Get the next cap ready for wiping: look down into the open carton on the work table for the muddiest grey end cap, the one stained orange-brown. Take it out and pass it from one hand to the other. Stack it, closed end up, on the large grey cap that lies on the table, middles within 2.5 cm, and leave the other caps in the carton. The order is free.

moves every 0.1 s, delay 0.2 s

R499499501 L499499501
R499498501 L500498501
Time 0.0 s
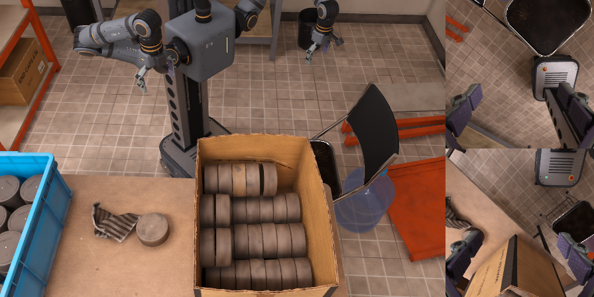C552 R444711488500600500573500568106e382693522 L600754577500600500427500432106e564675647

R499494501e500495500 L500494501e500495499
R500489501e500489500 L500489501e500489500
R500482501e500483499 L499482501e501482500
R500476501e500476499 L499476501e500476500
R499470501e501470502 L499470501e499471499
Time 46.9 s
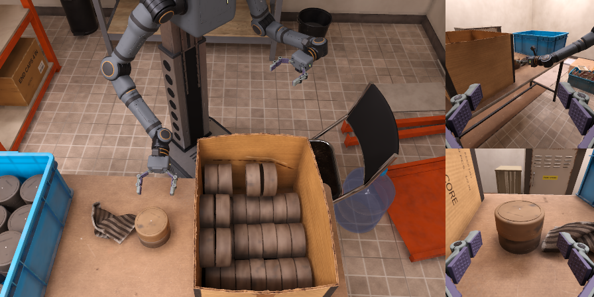C552 R439784422497520402400500504106e396730531 L555736526427508432432500573106e545744626

done
